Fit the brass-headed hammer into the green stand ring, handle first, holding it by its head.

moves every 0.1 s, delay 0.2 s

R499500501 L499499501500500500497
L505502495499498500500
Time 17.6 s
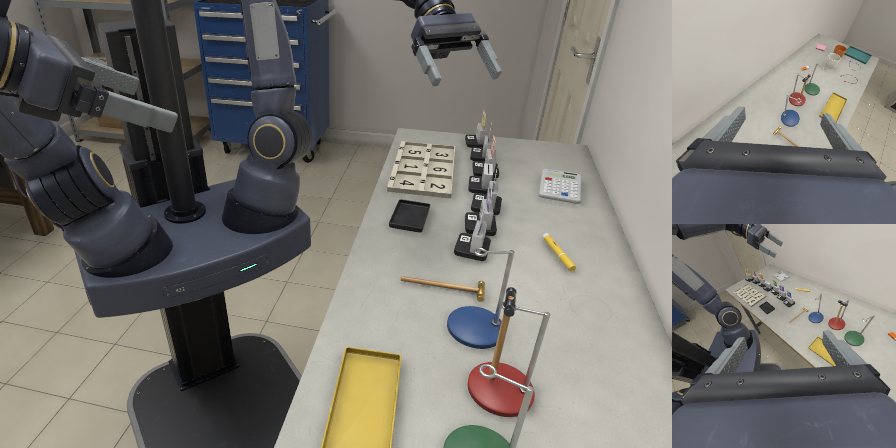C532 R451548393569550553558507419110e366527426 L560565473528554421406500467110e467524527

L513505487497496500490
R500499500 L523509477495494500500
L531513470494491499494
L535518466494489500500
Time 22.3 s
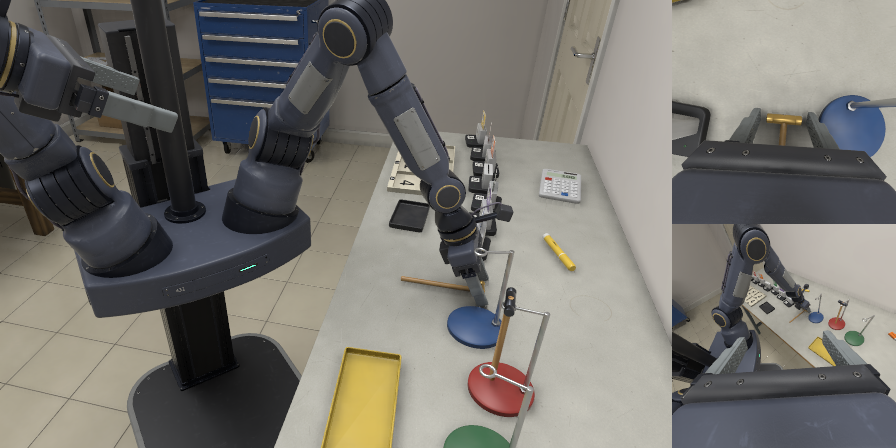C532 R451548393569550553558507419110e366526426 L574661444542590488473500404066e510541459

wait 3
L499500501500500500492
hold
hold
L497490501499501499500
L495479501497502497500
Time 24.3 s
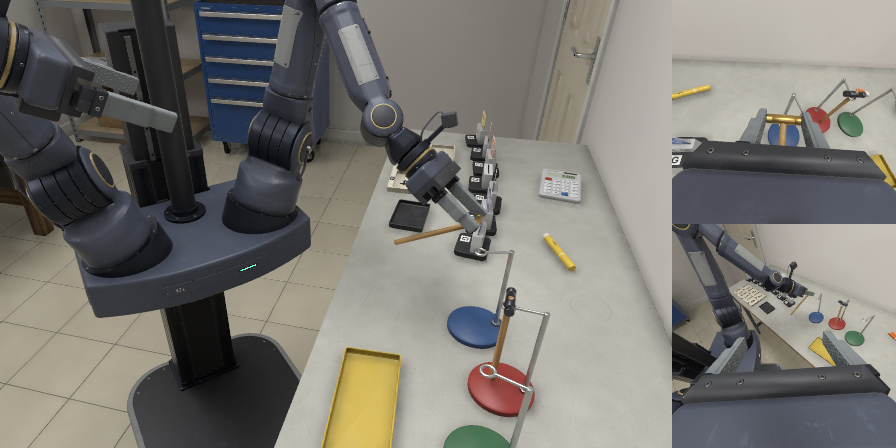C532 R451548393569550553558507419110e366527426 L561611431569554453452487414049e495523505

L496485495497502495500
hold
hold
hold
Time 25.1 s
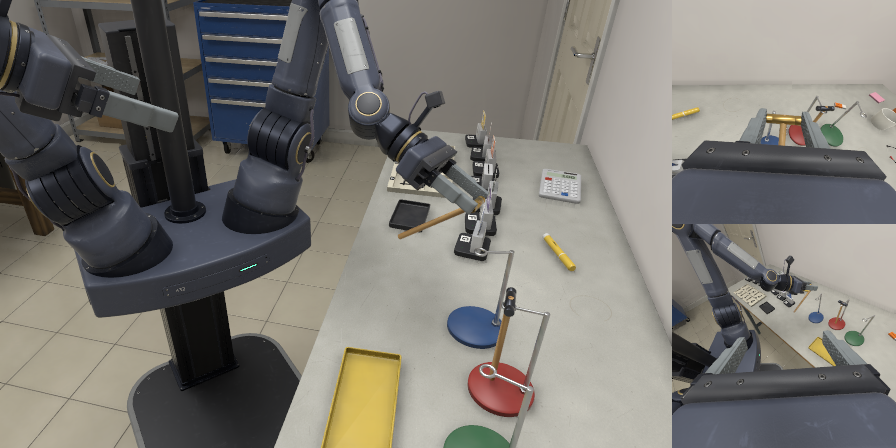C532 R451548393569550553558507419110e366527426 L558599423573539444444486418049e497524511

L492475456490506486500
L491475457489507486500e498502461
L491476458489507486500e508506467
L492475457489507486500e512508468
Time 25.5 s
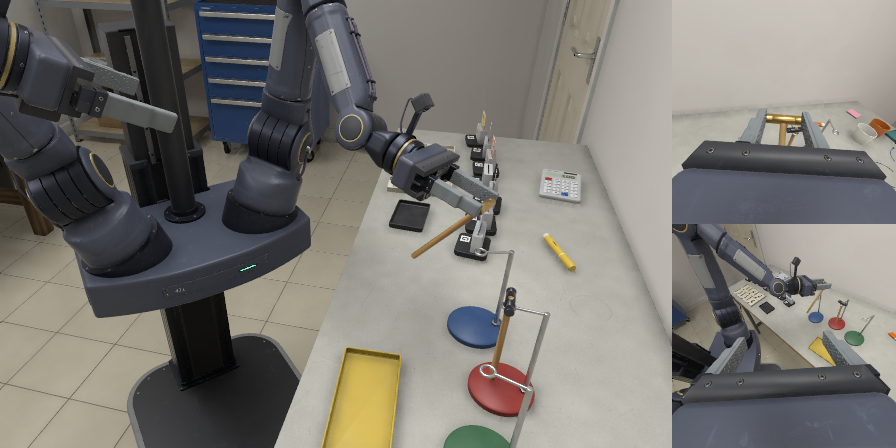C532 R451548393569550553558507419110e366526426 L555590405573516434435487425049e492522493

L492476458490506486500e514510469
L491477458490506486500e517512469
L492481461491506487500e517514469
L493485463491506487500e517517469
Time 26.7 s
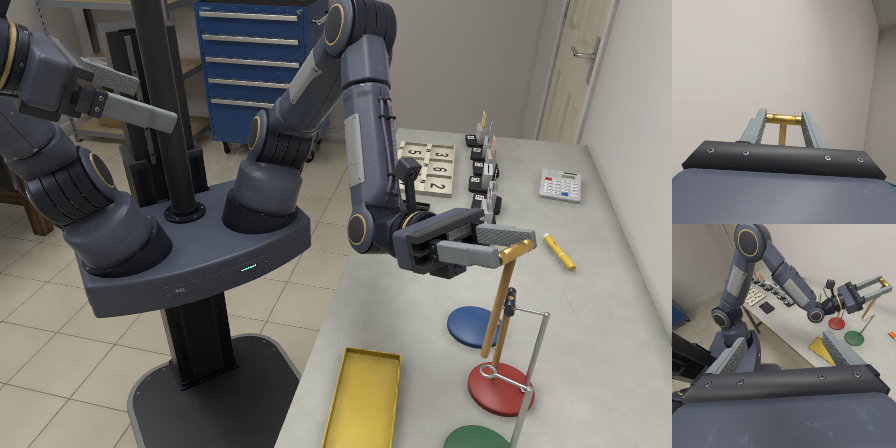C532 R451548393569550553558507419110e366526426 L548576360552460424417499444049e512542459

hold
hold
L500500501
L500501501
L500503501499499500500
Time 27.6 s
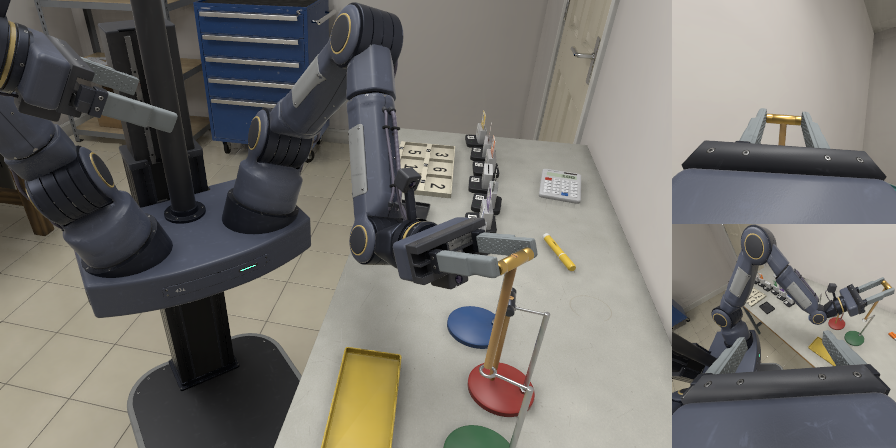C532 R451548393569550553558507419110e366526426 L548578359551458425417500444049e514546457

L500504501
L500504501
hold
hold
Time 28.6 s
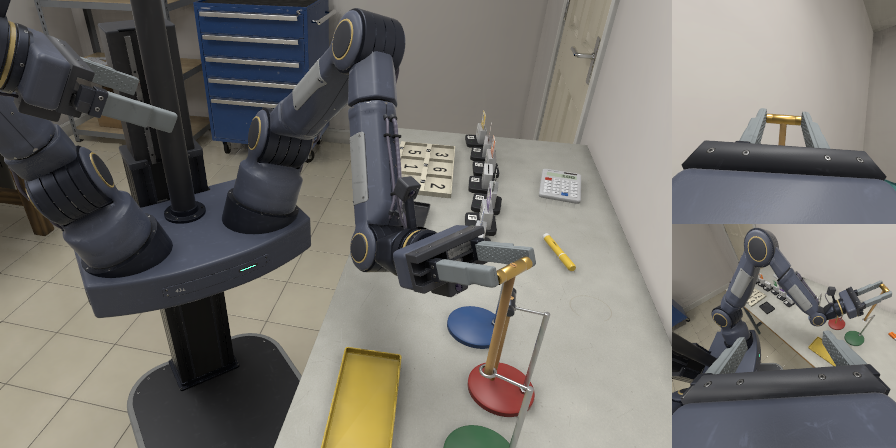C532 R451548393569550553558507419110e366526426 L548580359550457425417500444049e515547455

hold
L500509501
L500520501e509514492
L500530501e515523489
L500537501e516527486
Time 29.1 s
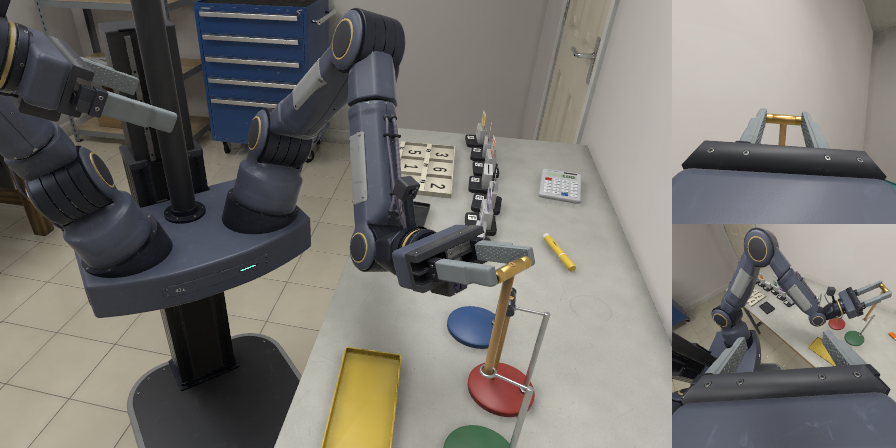C532 R451548393569550553558507419110e366526426 L547581359550457425417500444049e515548455

L499539501499501500500e517531486
L500541501e517533486
L500540501
L499537501e511532488
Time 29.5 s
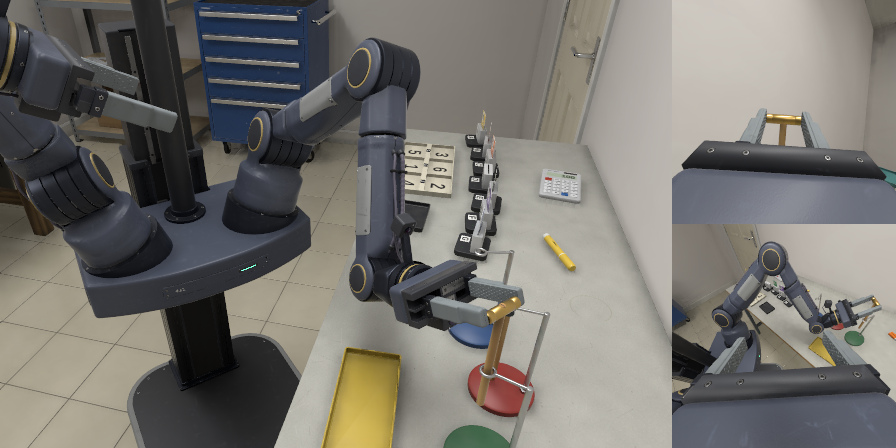C532 R451548393569550553558507419110e366527426 L547599359550457425417500445049e523562448

L499530501e513529494
L500521501e510522497
L500512501
L499507500
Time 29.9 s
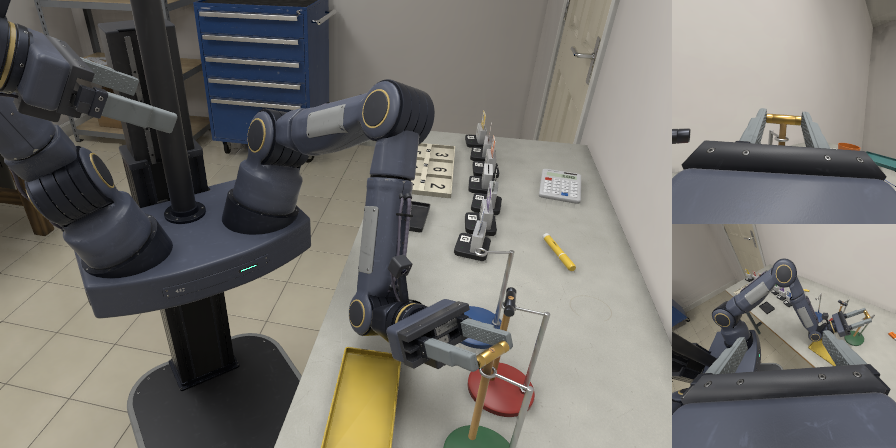C532 R451548393569550553558507419110e366527426 L547613359550457425417500445049e527572445

hold
L500500501
hold
hold
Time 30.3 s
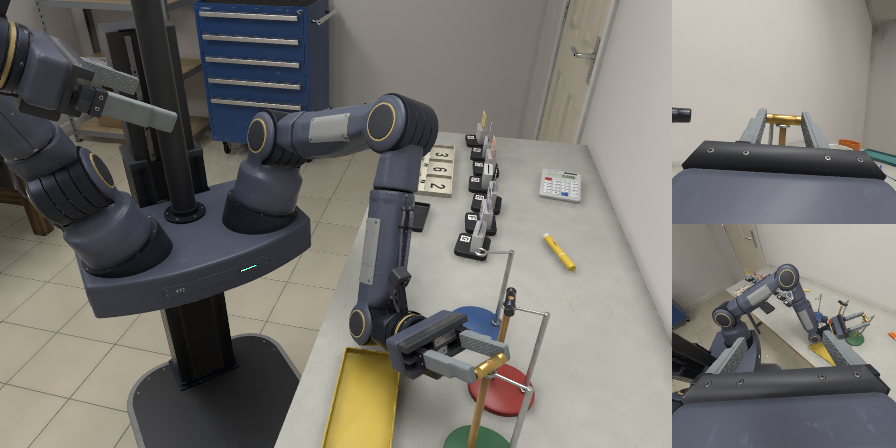C532 R451548393569550553558507419110e366527426 L547616359550457425416500445049e528576444

L500500501501500500524
hold
L500500501500500501500
hold
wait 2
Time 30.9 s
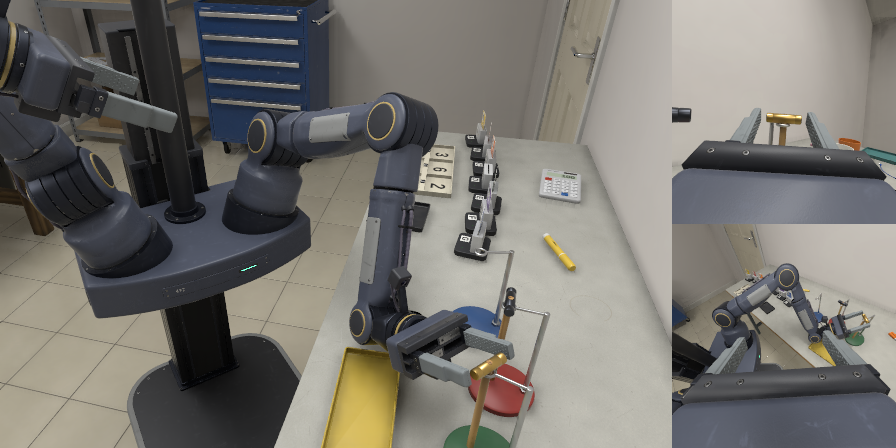C532 R451548393569550553558507419110e366527426 L547617359550457424416500445072e528576444

L497498505501500500500
L493496510503500502500
L489492517506500504500
L486489522509500506500
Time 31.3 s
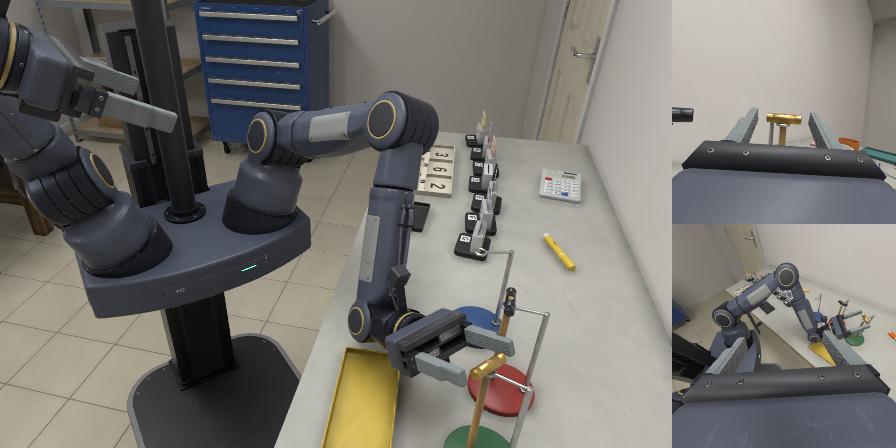C532 R451548393569550553558507419110e366527426 L546616360550460424417500445073e528573445

L485485524512500508500
L485482523513500509500
L485479522513500509500e487454533
L485479522513500509500
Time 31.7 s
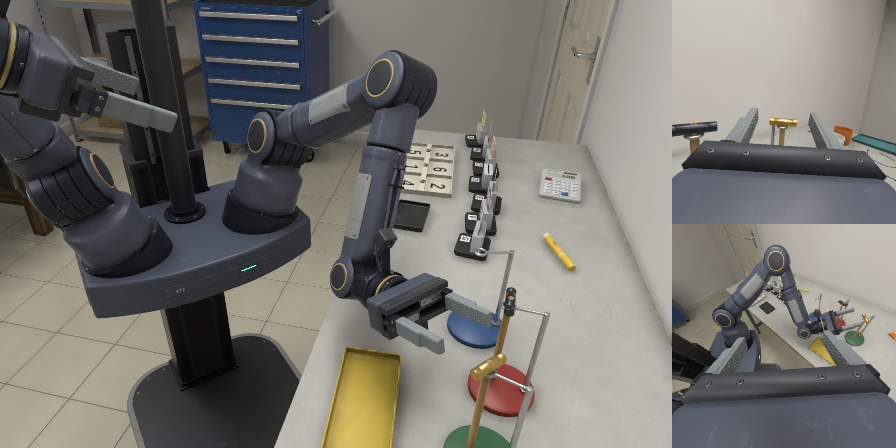C532 R451548393569550553558507419110e366527426 L540610370554478419417500445073e527557456

L486481520512500508500
L489487516509500506500
L494492509505500504500
L498496504
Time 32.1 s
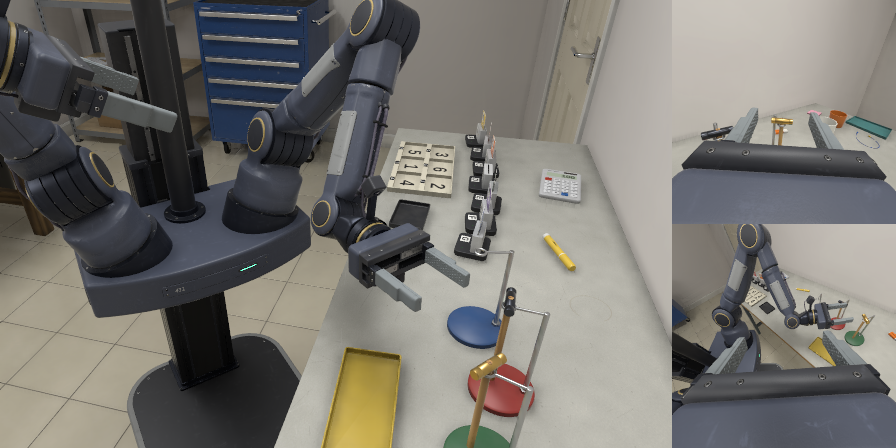C532 R451548393569550553558507419110e366526426 L535603377555497417416500445073e522544468

hold
hold
hold
hold
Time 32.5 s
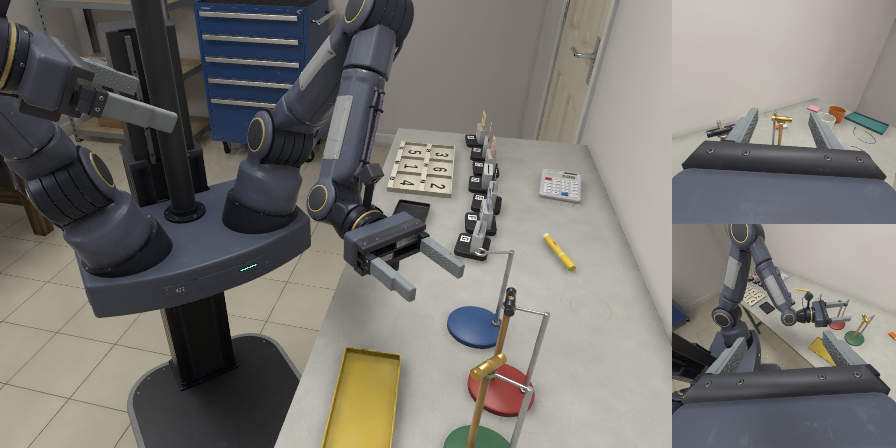C532 R451548393569550553558507419110e366526426 L534602379555501417417499445073e520540473

hold
hold
hold
hold
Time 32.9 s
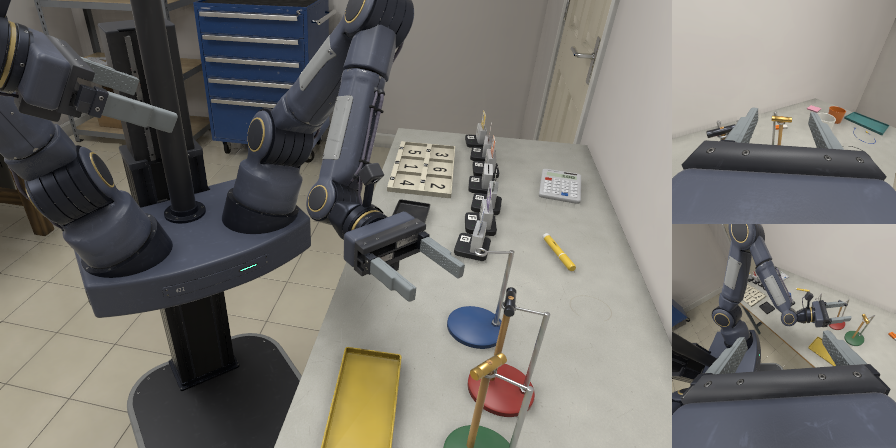C532 R451548393569550553558507419110e366526426 L534602379555501417417499445073e520540473

hold
hold
hold
hold
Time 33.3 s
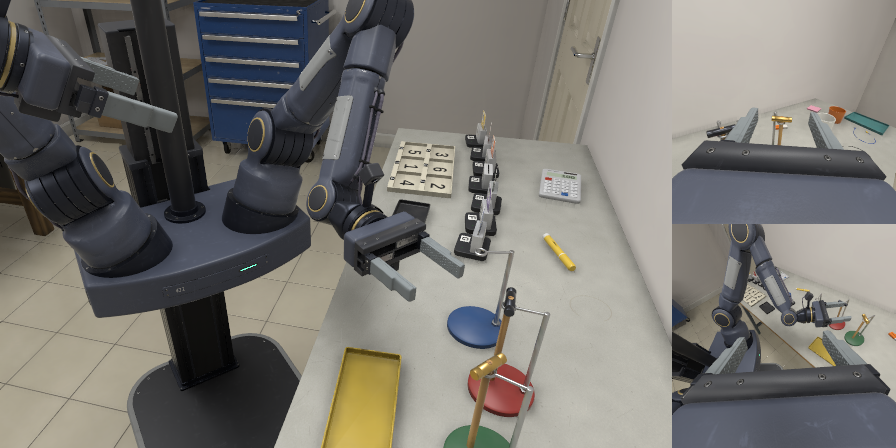C532 R451548393569550553558507419110e366526426 L534602379555501417417499445073e520540473

done
